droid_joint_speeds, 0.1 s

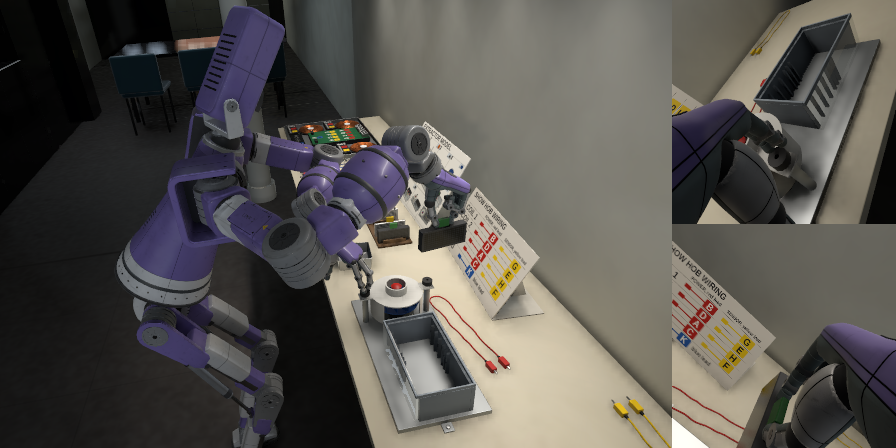R joints 119 69 -66 102 80 -81 24, 540 -320 368, 0 0 -100, 99 15 0, 13, tips 15 25 124, 16 61 125, 7 45 62, -10 43 55. L joints 99 5 -95 118 35 -82 75, 345 -167 133, -1 -1 -100, -77 64 0, 96, tips 15 11 123, 24 -101 126, 6 -104 125, -10 -40 66. Torso joints 405. Base. Camera 167 -1164 883, 14 86 -49, 98 -19 -6

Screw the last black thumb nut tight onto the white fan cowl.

[0.00, 0.00, 0.00, 0.00, 0.00, 0.00, 0.00, 1.00, 0.000, 0.000, 0.000, 0.000, 0.000, 0.000, 0.000, 0.000, 0.000, 0.000, 0.000, 0.000, 0.02, -0.09, 0.08, -0.39, 0.10, 0.21, -0.23, 0.20, 0.001, -0.053, 0.004, 0.000, 0.000, 0.000, 0.000, 0.019, 0.008, 0.000, 0.000, 0.000, 0.000, 0.000, 0.000, 0.00]
